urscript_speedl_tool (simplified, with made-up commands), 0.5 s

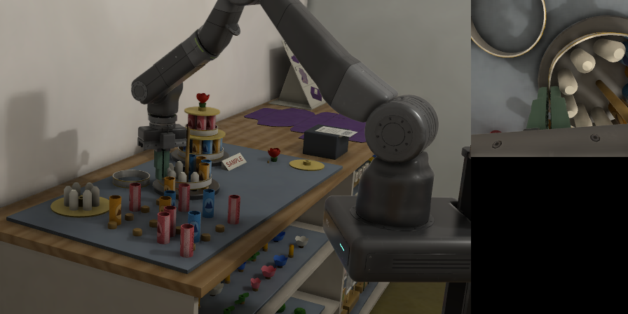R -157 538 1664, 0 100 0, 88 0 47, 3. Base. Camera 595, 1 28 96, 100 -5 0

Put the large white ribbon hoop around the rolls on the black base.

speedl(in_tool([0.000, -0.001, 0.009, 0.00, 0.00, 0.00]), a=5)
rq_move(255)
set_base([0.000, 0.000, 0.000])
